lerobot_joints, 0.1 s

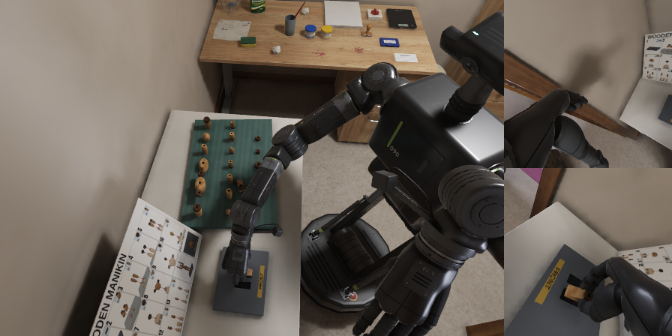R joints 54 9 -54 62 54 -57 -18, 584 14 61, 5 -1 -100, 58 81 2, 14, tips 15 30 124, 24 58 126, 6 60 124, -10 43 56, -22 42 51. L joints 124 47 -79 99 81 -115 74, 434 265 527, 0 0 -100, -87 -50 0, 96, tips 15 12 123, 21 -106 124, 4 -106 125, -13 -107 122, -28 -104 102. Torso joints 386. Base. Camera 649 271 1050, -22 -51 -83, -91 41 -1
{"right_j1.pos": 54.1, "right_j2.pos": 9.3, "right_j3.pos": -54.3, "right_j4.pos": 62.2, "right_j5.pos": 54.1, "right_j6.pos": -57.1, "right_j7.pos": -17.8, "right_grip.pos": 15, "right_thumb_x.pos": 14.5, "right_thumb_y.pos": 29.7, "right_thumb_z.pos": 124.2, "right_index_x.pos": 23.7, "right_index_y.pos": 57.6, "right_index_z.pos": 125.6, "right_middle_x.pos": 5.9, "right_middle_y.pos": 60.5, "right_middle_z.pos": 124.4, "right_ring_x.pos": -10.0, "right_ring_y.pos": 43.0, "right_ring_z.pos": 55.6, "right_little_x.pos": -21.8, "right_little_y.pos": 41.6, "right_little_z.pos": 51.2, "left_j1.pos": 124.4, "left_j2.pos": 46.8, "left_j3.pos": -78.9, "left_j4.pos": 99.4, "left_j5.pos": 81.2, "left_j6.pos": -115.4, "left_j7.pos": 74.0, "left_grip.pos": 100, "left_thumb_x.pos": 15.0, "left_thumb_y.pos": 12.0, "left_thumb_z.pos": 123.1, "left_index_x.pos": 21.1, "left_index_y.pos": -105.6, "left_index_z.pos": 124.2, "left_middle_x.pos": 4.0, "left_middle_y.pos": -106.2, "left_middle_z.pos": 125.3, "left_ring_x.pos": -12.5, "left_ring_y.pos": -106.9, "left_ring_z.pos": 121.5, "left_little_x.pos": -28.1, "left_little_y.pos": -104.4, "left_little_z.pos": 102.2, "t1.pos": 385.7, "forward.pos": 0.0, "left.pos": 0.0, "turn_left.pos": 0.0}

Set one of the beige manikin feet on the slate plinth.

{"right_j1.pos": 53.9, "right_j2.pos": 9.6, "right_j3.pos": -54.2, "right_j4.pos": 62.6, "right_j5.pos": 54.1, "right_j6.pos": -57.2, "right_j7.pos": -17.7, "right_grip.pos": 0, "right_thumb_x.pos": 17.2, "right_thumb_y.pos": 44.7, "right_thumb_z.pos": 120.1, "right_index_x.pos": 22.0, "right_index_y.pos": 48.8, "right_index_z.pos": 122.5, "right_middle_x.pos": 5.5, "right_middle_y.pos": 55.1, "right_middle_z.pos": 122.1, "right_ring_x.pos": -10.1, "right_ring_y.pos": 43.2, "right_ring_z.pos": 55.2, "right_little_x.pos": -21.1, "right_little_y.pos": 40.8, "right_little_z.pos": 52.0, "left_j1.pos": 124.4, "left_j2.pos": 46.8, "left_j3.pos": -78.9, "left_j4.pos": 99.4, "left_j5.pos": 81.2, "left_j6.pos": -115.4, "left_j7.pos": 74.0, "left_grip.pos": 100, "left_thumb_x.pos": 15.0, "left_thumb_y.pos": 12.0, "left_thumb_z.pos": 123.1, "left_index_x.pos": 21.1, "left_index_y.pos": -105.6, "left_index_z.pos": 124.2, "left_middle_x.pos": 4.0, "left_middle_y.pos": -106.2, "left_middle_z.pos": 125.3, "left_ring_x.pos": -12.5, "left_ring_y.pos": -106.9, "left_ring_z.pos": 121.5, "left_little_x.pos": -28.1, "left_little_y.pos": -104.4, "left_little_z.pos": 102.2, "t1.pos": 385.7, "forward.pos": 0.1, "left.pos": 0.1, "turn_left.pos": 0.0}
